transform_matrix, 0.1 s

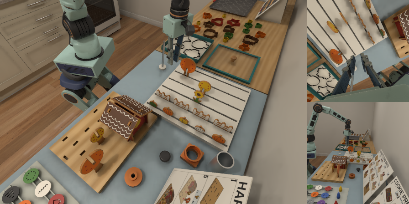R 481 -54 184, 0 0 -100, -64 -77 0, 22. Base. Camera 512 -628 609, -12 60 -79, 98 21 0
matrix: 0.769 -0.639 -0.001 0.481 -0.639 -0.769 0.000 -0.054 0.000 0.001 -1.000 0.184; gripper: 0.022
base: 0.000 0.000 0.000

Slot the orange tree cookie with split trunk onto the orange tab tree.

matrix: 0.846 -0.533 0.002 0.506 -0.533 -0.846 0.008 -0.014 -0.003 -0.008 -1.000 0.182
